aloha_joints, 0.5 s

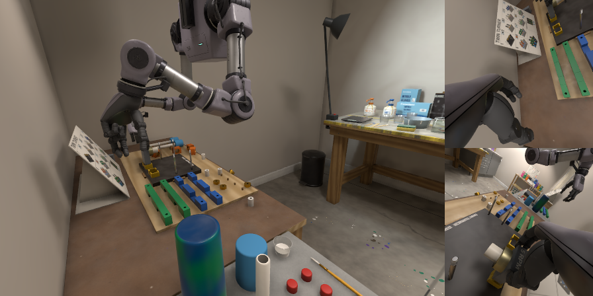R joints -7 7 109 50 -99 -81, 326 -186 143, -2 8 -100, -3 100 8, 48, tips 15 14 125, 23 78 126, 5 78 125, -12 43 56, -28 40 51. L joints 9 20 119 31 -103 -49, 450 343 298, 4 38 -93, -52 80 30, 65, tips 15 -7 125, 24 -86 125, 5 -87 125, -11 -40 66, -27 -37 60. Torso joints 796. Base. Camera 519 912 466, -48 -81 -32, -85 53 -5
[0.149, 0.353, 2.071, 0.541, -1.795, -0.858, 0.67, 0.015, -0.007, 0.125, 0.024, -0.086, 0.125, 0.005, -0.087, 0.125, -0.011, -0.040, 0.066, -0.027, -0.037, 0.060, -0.118, 0.131, 1.899, 0.867, -1.733, -1.407, 0.50, 0.015, 0.014, 0.125, 0.023, 0.078, 0.126, 0.005, 0.078, 0.125, -0.012, 0.043, 0.056, -0.028, 0.040, 0.051, 0.796, 0.000, 0.000, 0.000]

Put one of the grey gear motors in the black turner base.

[0.150, 0.352, 2.071, 0.540, -1.795, -0.858, 0.67, 0.015, -0.007, 0.124, 0.024, -0.086, 0.126, 0.005, -0.088, 0.125, -0.011, -0.040, 0.065, -0.027, -0.037, 0.060, -0.131, 0.094, 1.921, 0.791, -1.716, -1.367, 0.35, 0.017, 0.040, 0.120, 0.022, 0.064, 0.123, 0.005, 0.065, 0.122, -0.012, 0.042, 0.056, -0.027, 0.039, 0.052, 0.796, 0.000, 0.000, 0.000]
